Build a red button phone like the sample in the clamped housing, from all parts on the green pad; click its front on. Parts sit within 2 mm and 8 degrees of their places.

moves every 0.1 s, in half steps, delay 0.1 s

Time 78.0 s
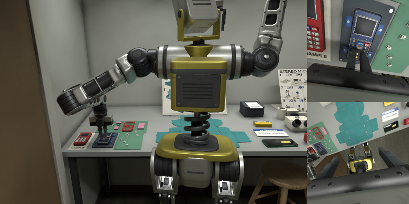C518 R565510542500600500599500484110e618471496 L432641530503600496600497497014e422568463

hold
L502496500
L502486500
L502476500
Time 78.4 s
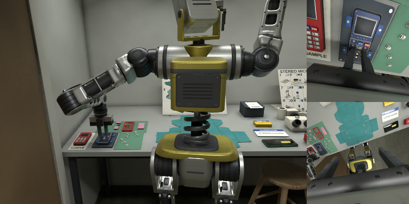C518 R565510542500600500599500484110e618471496 L433641530503600496600497497020e422568463

L515474507
L533478518502502500500
L555484530503504503500
L573492539503504503500
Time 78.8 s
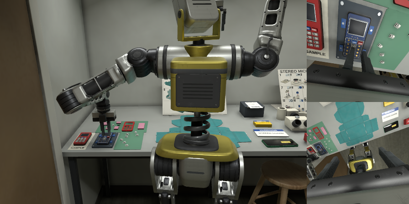C518 R565510541500600500599500484110e618471496 L438635533502600497600498496020e422567465

L583498543504504501500
L581504540504504501500
L564516533504504501500
L544524524
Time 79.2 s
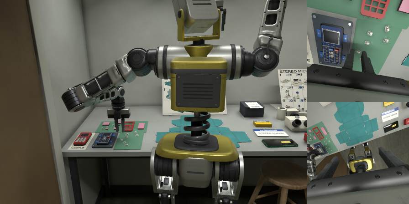C518 R565510542500600500599500484110e618471496 L455636542500600499600500493020e421570477

L526526514
L511520506
L506512501500502500500
hold
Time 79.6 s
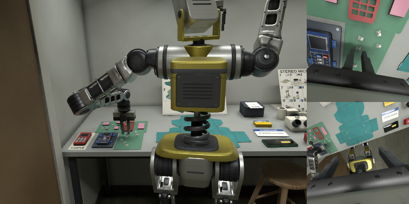C518 R565510542500600500599500484110e618471496 L459640544500600500600500492020e424575482

hold
hold
L500516500
L500528500
L500522500
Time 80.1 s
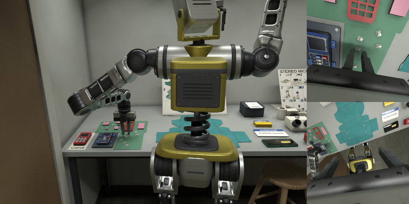C518 R565510541500600500599500484110e618471496 L460642544500600500600500492020e425576482

hold
hold
hold
L500500500500500500497
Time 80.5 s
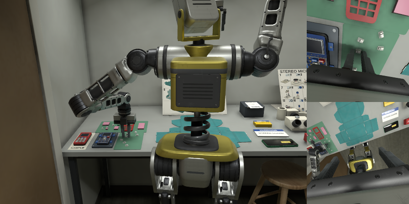C518 R565510541500600500599500484110e618471496 L460645544500600500600500492020e425577482

hold
L500500500500500500497
hold
L500500500500500500497
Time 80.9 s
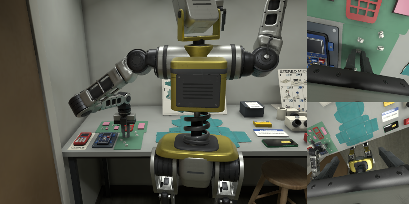C518 R565510541500600500599500484110e618471496 L460645544500600500600500492014e425577482

hold
L500500500500500500497
hold
L500492500
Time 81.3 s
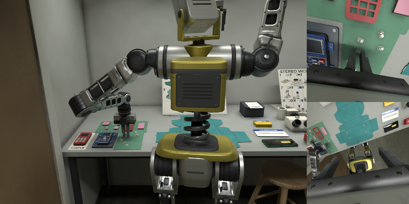C518 R565510541500600500599500484110e618471496 L460645544500600500600500492012e425577482

L500478500500500500507
L493466496497500503500
L480456489492498508500
L463460482487496513500
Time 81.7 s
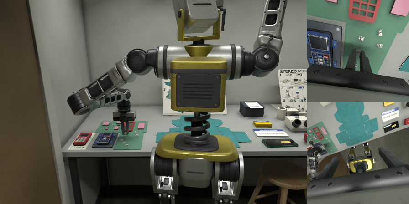C518 R565510541500600500599500484110e618471496 L458639544498600498600502492012e424575483

L444478473484496519500
L434494467481496520500
L430502464479496520500
L439504470482496518500
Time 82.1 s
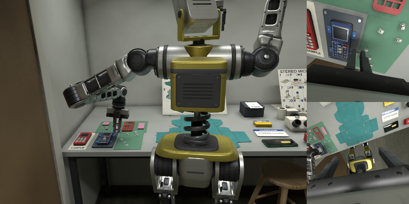C518 R565510541500600500599500484110e618471496 L446635538485598486599514494012e420568484

L454506478484496517500
L470510485489498512500
L485512493495500505500
L493510496
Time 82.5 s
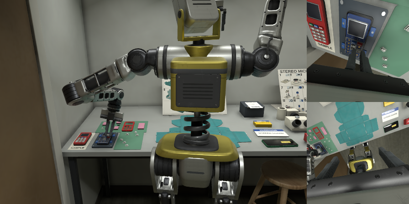C518 R565510542500600500599500484110e618471496 L437637533476594475597524494012e419566485

L498506500
hold
hold
hold
L500506500
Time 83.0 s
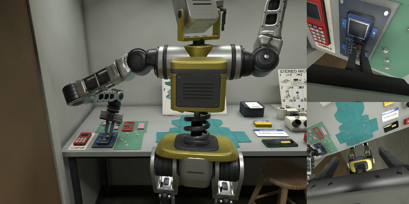C518 R565510542500600500599500484110e618471496 L437638533476594475597524494012e419566485

L500512500
L502512502
L502508500
L500502502
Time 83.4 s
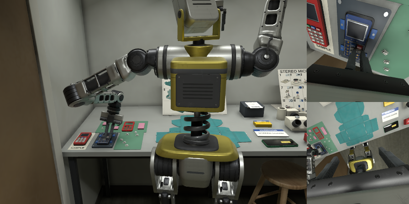C518 R565510542500600500599500484110e618471496 L437640533476594475597524494012e420568485

L500500502502500500500
L500502502506500499500
L500502500513502499500
L500502500519502498500
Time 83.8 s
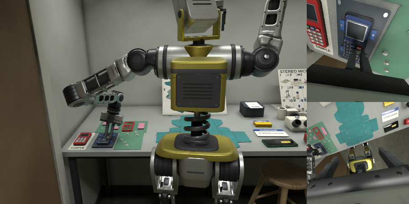C518 R565510541500600500599500484110e618471496 L437640533476595478597524495012e420567484

L500502500521502496500
L500500500519502496500
L500500498517502498500
L500502498511502498500
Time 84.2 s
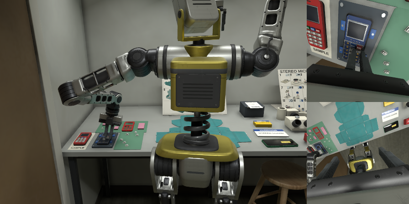C518 R565510541500600500599500484110e618471496 L437641533478597493597522496012e418563478

L502502500
L502500500
hold
hold
hold
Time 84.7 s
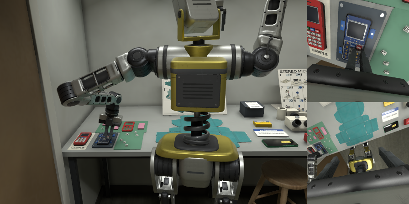C518 R565510542500600500599500484110e618471496 L437641533478598496598522496012e418563475

L500500500500500500510
L500500500500500500508
hold
hold
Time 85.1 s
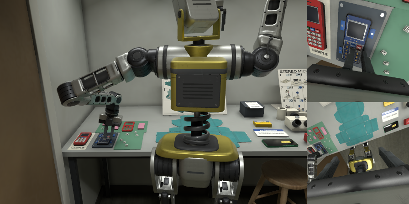C518 R565510541500600500599500484110e618471496 L437641533478598496598522496020e418563475

L500494500
L500482500
L511474496501498496500
L528476492502494490500
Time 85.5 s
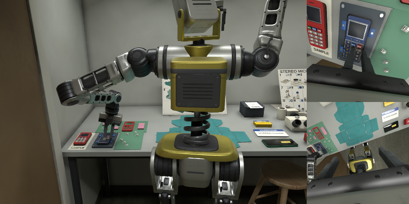C518 R565510542500600500599500484110e618471496 L437638533479598496598521497020e418562474

L554484485503490484500
L580492479505488479500
L584504480505488479500
L567520484504490480500
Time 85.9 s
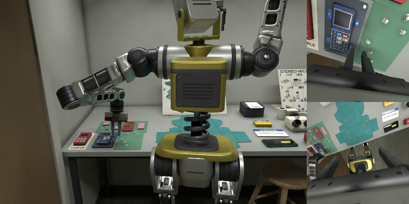C518 R565510541500600500599500484110e618471496 L451635529492600498600508504020e419565470

L541526489503494486500
L520524494502496492500
L508516500
hold
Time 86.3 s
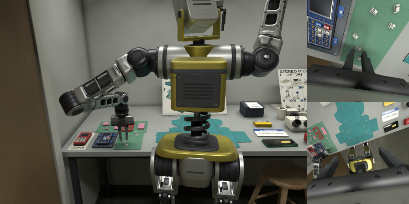C518 R565510541500600500599500484110e618471496 L459640528500600500600500509020e423570467

hold
hold
L498516498
L500530498
L500522500
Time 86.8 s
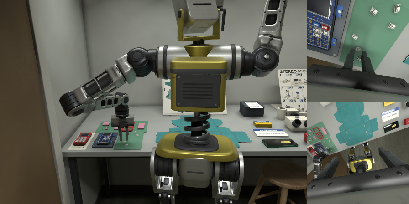C518 R565510541500600500599500484110e618471496 L459642528500600500600500509020e423571467

hold
hold
hold
L500500498500500500497
hold
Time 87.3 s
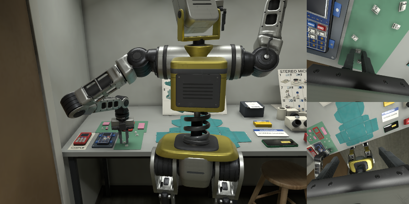C518 R565510541500600500599500484110e618471496 L459645528500600500600500509020e423572467

L502500500500500500497
hold
L500500500500500500497
hold
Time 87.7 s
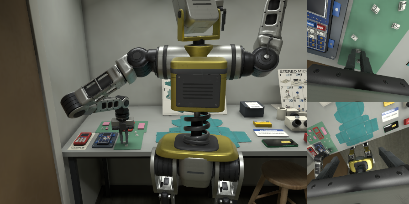C518 R565510542500600500599500484110e618471496 L459645527500600500600500509011e424572467

L500500500500500500497
hold
L500492500
L500480500500500500507
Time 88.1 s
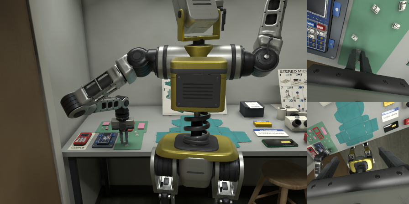C518 R565510542500600500599500484110e618471496 L459645527500600500600500509012e424572467

L490466500497502497500
L475454501491504494500
L457460501486506491500
L436480500482508488500
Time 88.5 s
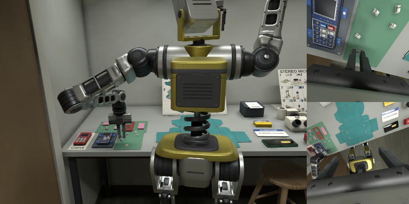C518 R565510541500600500599500484110e618471496 L454636528504600494600496507012e420566467

L422494499481510485500
L418500500481510485500
L428504501482508488500
L448508503484506490500
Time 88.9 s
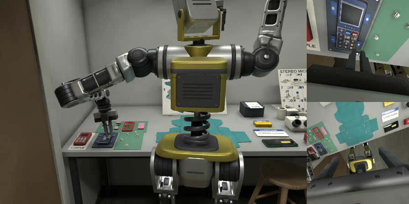C518 R565510541500600500599500484110e618471496 L439635527514597481599486501012e419563469

L467510501489506495500
L482512500494504499500
L492512498
hold
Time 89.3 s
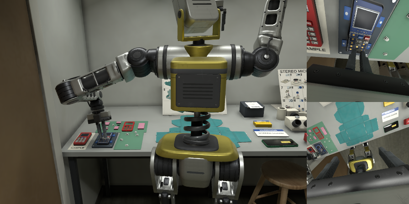C518 R565510542500600500599500484110e618471496 L433637527517595473598483499012e417561474

hold
hold
L500506500
L500512500
L500512500
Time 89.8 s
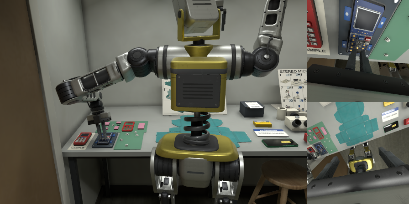C518 R565510541500600500599500484110e618471496 L433639527516595473599483499012e417562475

L500508500
L498504502
L497502503502498500500
L497502503507498504500
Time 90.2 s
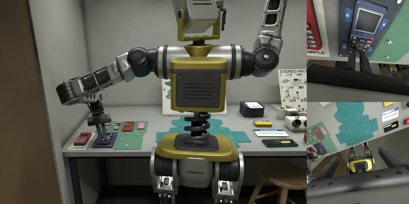C518 R565510541500600500599500484110e618471496 L432640528516595474599483499012e418562475

L500502502514500509500
L500504500520500513500
L500504500522500513500
L500502498522500513500
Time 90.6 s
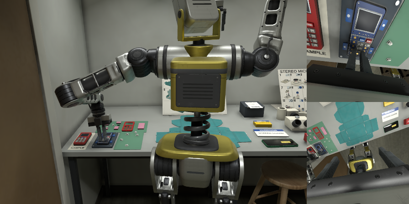C518 R565510541500600500599500484110e618471496 L432641528510598485599490498012e418563470

L500502498518500512500
L500502498511500506500e511512476
hold
hold
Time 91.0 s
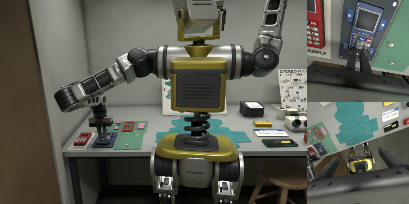C518 R565510541500600500599500484110e618472496 L432641527503600496600497498012e421565461

hold
L500500500500500500510
L500500500500500500508
hold
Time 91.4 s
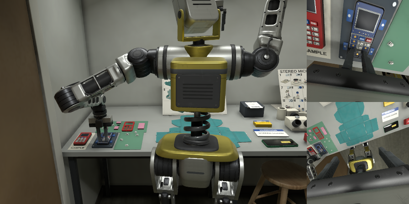C518 R565510541500600500599500484110e618472496 L432641527503600496600497498020e421565461

hold
L500494500e503504497
L500480500e510514490
L502472511500486500500e511522496
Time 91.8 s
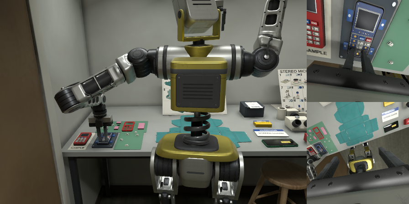C518 R565510542500600500599500484110e618472496 L432640527503600496600497498020e421565461

L503474531500462502500e506524518
L506480559500438502500e502528546
L505484587502422502500e500530574
L506490604502414502500e503530591
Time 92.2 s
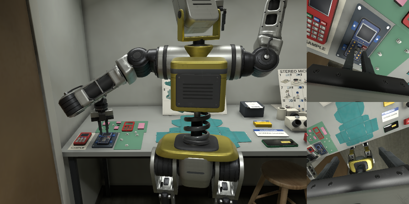C518 R565510541500600500599500484110e618472496 L433635537503600497595498531020e423570465

L507492608502412502500e505520599
L509496608502412502500e515524600
L506500610502410502500
L508506610502410502500
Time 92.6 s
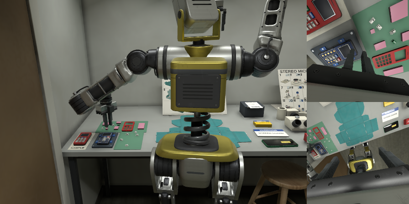C518 R565510541500600500599500484110e618472496 L434634560502600499555500583020e424576486

L508508610502412502500
L508514596502418502500
L507524571502428502500
L507528544502450502500
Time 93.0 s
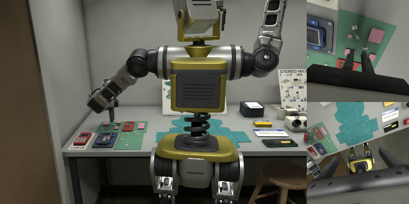C518 R565510542500600500599500484110e618472496 L436636582501600499495501600020e436583508

L504526521502478500500
L500518508
hold
hold
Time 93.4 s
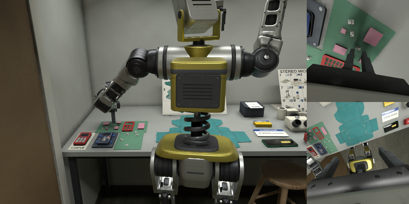C518 R565510541500600500599500484110e618472496 L436640586500600500479500598020e442585514

hold
L500516500
L500530500500502500500
L500524500
hold
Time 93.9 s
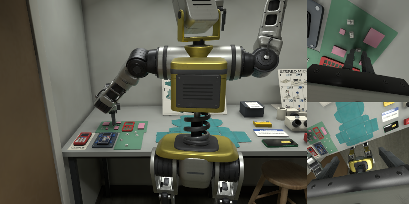C518 R565510541500600500599500484110e618472496 L436644586500600500479500598020e443586514

hold
hold
L502500500500500500497
hold
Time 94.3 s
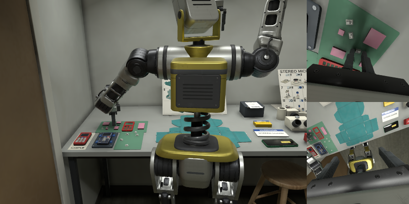C518 R565510541500600500599500484110e618472496 L436645586500600500480500598020e443586515

L500500500500500500497
hold
L500500500500500500497
hold
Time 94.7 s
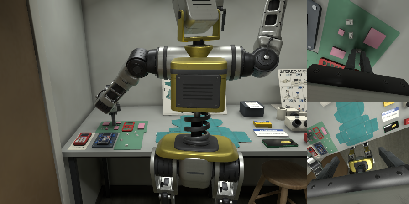C518 R565510541500600500599500484110e618472496 L436645586500600500480500598011e443586515

L500500500500500500497
hold
L500492500
L500480500500500500507
